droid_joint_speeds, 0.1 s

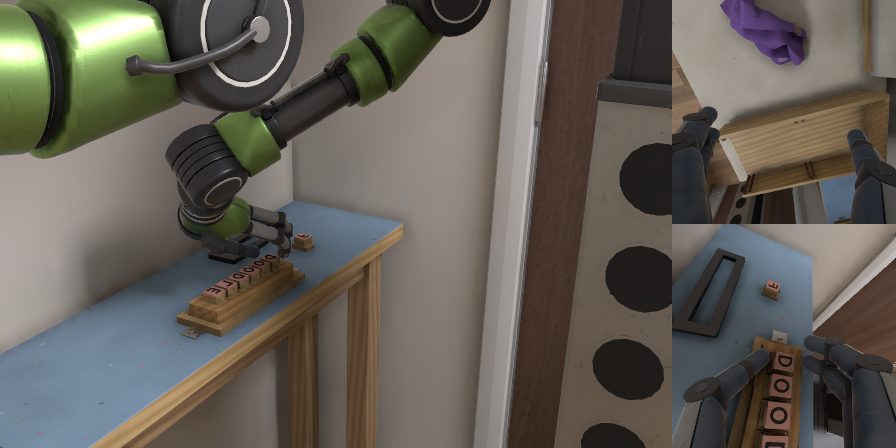R joints -52 20 43 -45 -75 -147, 398 -19 57, -12 -77 -63, -91 -17 38, 33, tips 0 -24 146, 12 28 146, -12 25 148. L joints 77 25 73 42 -99 90, 281 727 218, 4 2 -100, 94 -33 3, 126, tips 0 75 145, 12 -74 147, -12 -74 147. Torso joints 809. Base. Camera -194 788 484, 47 -80 -37, -86 -51 0

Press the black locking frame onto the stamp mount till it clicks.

[0.41, -0.56, 1.24, 0.28, 0.05, -0.54, 0.73, 0.000, 0.000, 0.000, 0.000, -0.016, 0.002, 0.000, 0.000, 0.000, 0.00, -0.01, 0.03, 0.00, -0.01, 0.01, 0.00, 0.000, 0.000, 0.000, 0.000, 0.000, 0.000, 0.000, 0.000, 0.000, 0.000, 0.000, 0.000, 0.00]
